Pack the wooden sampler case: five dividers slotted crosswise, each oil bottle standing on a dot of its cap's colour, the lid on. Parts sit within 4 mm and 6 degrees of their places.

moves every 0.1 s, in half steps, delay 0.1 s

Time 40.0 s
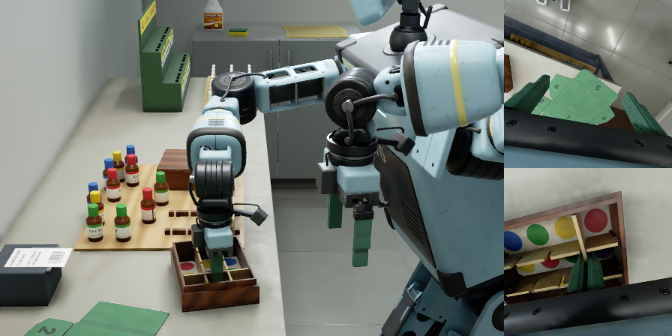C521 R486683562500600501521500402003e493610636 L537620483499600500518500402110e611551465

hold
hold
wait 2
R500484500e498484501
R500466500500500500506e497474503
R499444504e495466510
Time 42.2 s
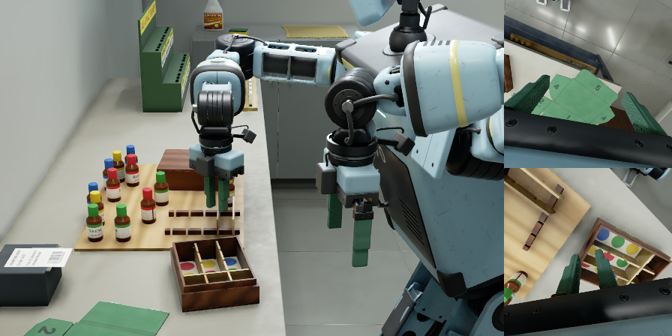C521 R485659600500600500581500441023e493596676 L537620483499600500518500402110e611552465

R499500551500464500500
R499502551500464500500e518496545
R497502551500464500500
R497500551500464500500
R499504557502466499500
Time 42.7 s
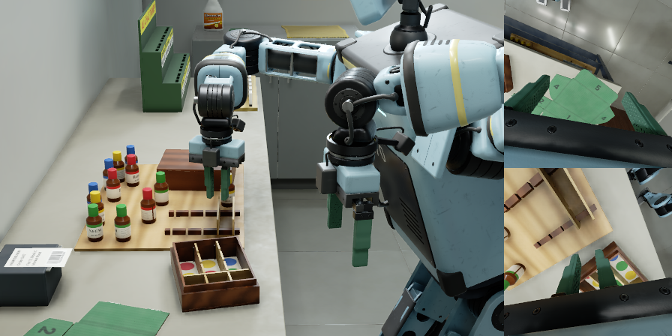C521 R484659614500600500596500473023e497595689 L537620483499600500518500402110e611551465

R497502564502466499500
R497504572500472500500
R498506574500482500500
R498508555500490500500
R497510532e518498524
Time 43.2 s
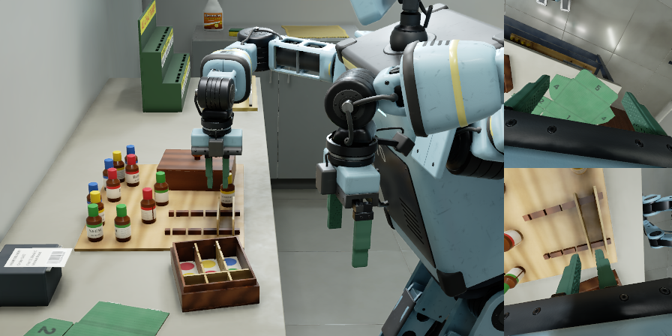C521 R484661632500600500600500500023e506597705 L537620483499600500518500402110e611551465

R498508515
hold
hold
hold
R500512500
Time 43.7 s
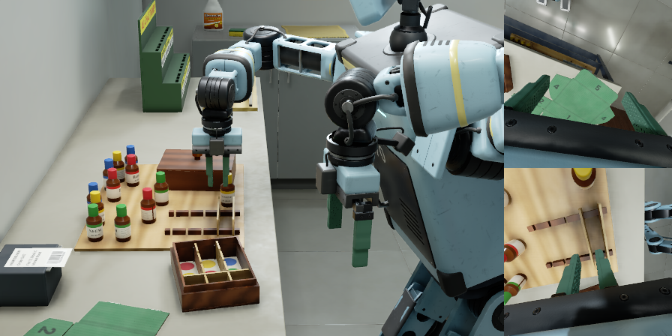C521 R484662637500600500600500502023e509597708 L537620483499600500518500402110e611551465

R500526500
R500538500
R500546500
R500552500
R500550500
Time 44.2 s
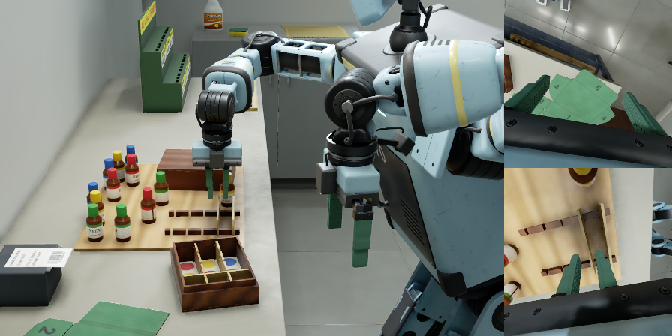C521 R484671637500600500600500501023e509601708 L537620483499600500518500402110e611551465

R500542500
R500534500
R499526498
R500520500
R500512500
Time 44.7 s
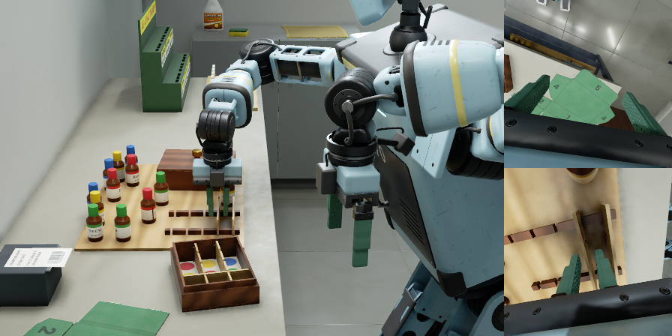C521 R484681636500600500600500501023e508606706 L537620483499600500518500402110e611551465

hold
hold
R500498500500500500477
hold
R500500500
